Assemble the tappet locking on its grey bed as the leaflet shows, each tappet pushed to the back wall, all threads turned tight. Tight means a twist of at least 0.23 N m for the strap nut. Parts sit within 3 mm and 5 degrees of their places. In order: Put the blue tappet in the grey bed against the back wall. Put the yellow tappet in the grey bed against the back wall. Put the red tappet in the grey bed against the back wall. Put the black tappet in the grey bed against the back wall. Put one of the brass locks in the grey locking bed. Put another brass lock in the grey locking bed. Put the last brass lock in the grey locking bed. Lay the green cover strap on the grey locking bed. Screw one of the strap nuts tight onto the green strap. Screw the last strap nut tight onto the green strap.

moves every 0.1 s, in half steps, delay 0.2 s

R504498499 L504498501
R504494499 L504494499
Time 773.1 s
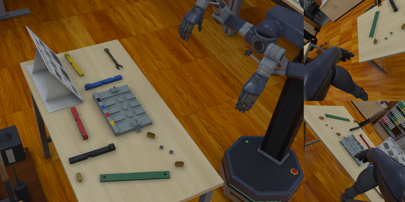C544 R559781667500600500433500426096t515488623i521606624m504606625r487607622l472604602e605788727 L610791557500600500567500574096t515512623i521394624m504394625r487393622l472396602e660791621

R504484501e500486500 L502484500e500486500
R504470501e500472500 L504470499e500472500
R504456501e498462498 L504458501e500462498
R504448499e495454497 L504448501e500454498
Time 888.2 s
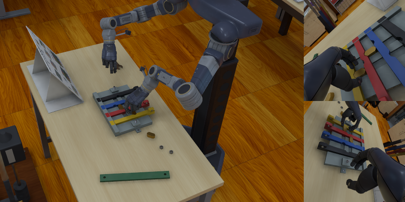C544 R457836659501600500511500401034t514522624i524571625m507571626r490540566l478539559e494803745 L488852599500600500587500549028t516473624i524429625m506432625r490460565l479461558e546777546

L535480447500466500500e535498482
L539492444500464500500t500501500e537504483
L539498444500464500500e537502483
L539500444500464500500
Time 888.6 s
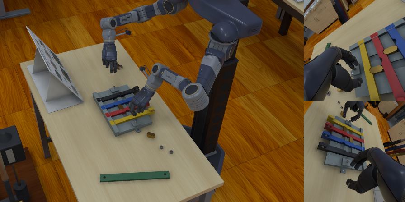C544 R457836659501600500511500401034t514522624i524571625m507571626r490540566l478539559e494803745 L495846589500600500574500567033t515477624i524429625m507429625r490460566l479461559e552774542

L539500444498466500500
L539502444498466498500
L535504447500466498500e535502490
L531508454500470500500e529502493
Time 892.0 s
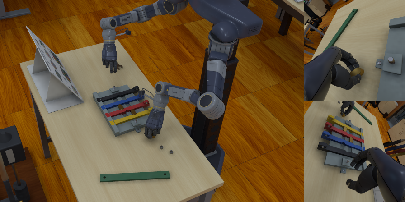C544 R457836659501600500511500401034t514522624i524571625m507571626r490540566l478539559e494803745 L510861567500600500534500594015t515468624i523439625m506439625r490460563l479461557e569782539

L486448528502510502500e481476496
L474448549505516503500t501480493r500499497l500500498e466482504
L462462568505524503500e452494513
L454480580503528503500e437504522
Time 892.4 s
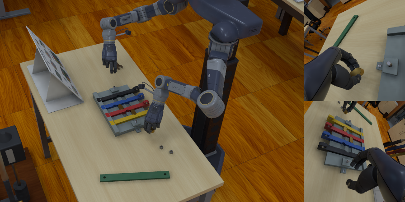C544 R458836659501600500511500401034t514522624i524571625m507571626r490540566l478539559e494803745 L508851570500600501538499593015t515469624i523439625m507439625r491460560l479460554e568778538

L451492585503530503500i499510497r499499498l500499499e434510527
L451496585505530505500e438510533
L453498584505530505500e442508534
L453498584503530505500r500498499l500499499e442506536
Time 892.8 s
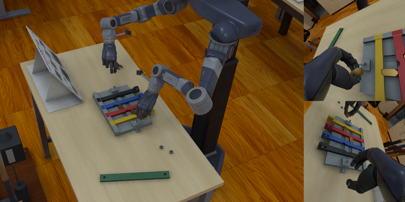C544 R457836659501600500511500401034t514522624i524571625m507571626r490540566l478539559e494803745 L498846586498600504556498583015t515469624i523439625m507439625r490459557l479460552e555778542

L454500586503530505500e443506539
L451500585505530505500e448504540
L453500582503530505500e452504542
L456502578501528506500e453502545
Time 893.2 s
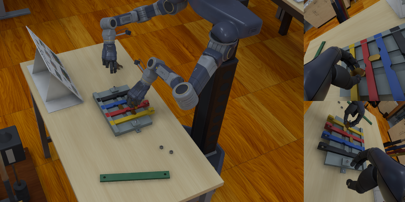C544 R457836659501600500511500401034t514522624i524571625m507571626r490540566l478539559e494803745 L486846605496600507573498568015t515469624i524439625m507439625r490457556l478459551e541780550

L464510566501522504500e460502542
L472516549500518502500
L484520530500512502500
L493520516
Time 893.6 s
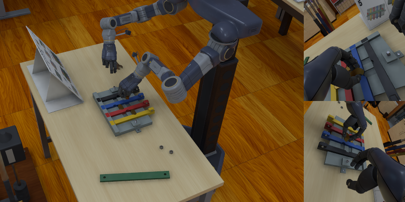C544 R457836659501600500511500401034t514522624i524571625m507571626r490540566l478539559e494803745 L476848622495599509586499551015t515469624i524439625m507439625r490457556l478459551e531780560

L499512504500502502500
hold
hold
hold
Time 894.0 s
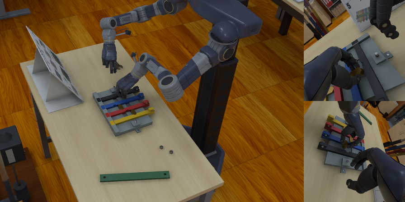C544 R457836659501600500511500401034t514522624i524571625m507571626r490540566l478539559e494803745 L473852627495599510589500546015t515469624i524439625m507439625r490457556l478459551e529783564

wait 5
L503500497500498500500
L505502497
L504502499500498500500
L504502499
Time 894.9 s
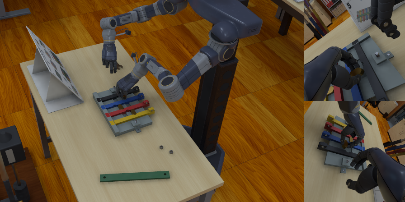C544 R457836659501600500511500401034t514522624i524571625m507571626r490540566l478539559e494803745 L473852627495599510588500547015t515469624i524439625m507439625r490457556l478459551e529783564

L502504500
L502504500t503480493
L503502497
L505500495498500498500
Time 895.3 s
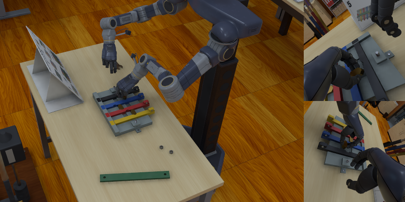C544 R457836659501600500511500401034t514522624i524571625m507571626r490540566l478539559e494803745 L473853627495599510588500547015t515469624i524439625m507439625r490457556l478459551e529784564

L504502499493500497500
L502506502488500494500
L501508504488500492500
L501508504488500494500
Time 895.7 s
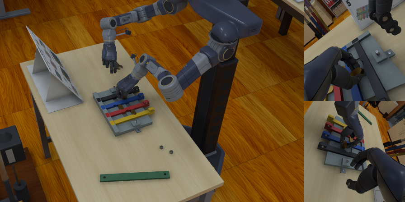C544 R457836659501600500511500401034t514522624i524571625m507571626r490540566l478539559e494803745 L474854627497600506588500547015t516469624i524439625m507439625r490457556l478459551e529784565

L502508502e487494515
L502508500e494498508
L502508500500500500500
L502506502
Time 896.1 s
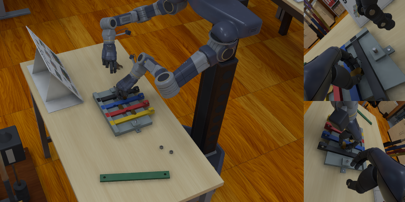C544 R457836659501600500511500401034t514522624i524571625m507571626r490540566l478539559e494803745 L473856627500600500588500547015t516469624i524439625m507439625r490457556l478459551e525783569

L502502500
hold
hold
Lt501485495i499508497m499507497
Lt500495499i500503499m500503499
